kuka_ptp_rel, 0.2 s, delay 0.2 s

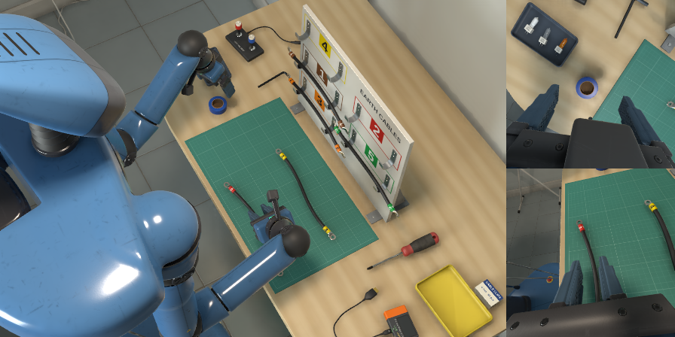R joints 2 -9 109 48 -91 102, 407 -59 822, 12 74 -66, 99 -16 0, 27. L joints 12 14 105 2 -103 1, 552 307 877, 27 3 -96, 20 -98 3, 94. Torso joints 651. Base. Camera -117 -750 2544, 30 40 -86, 78 -62 -2

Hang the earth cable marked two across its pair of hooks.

R: PTP_REL {A1 0.67, A2 0.00, A3 -2.48, A4 0.08, A5 1.15, A6 -2.30}
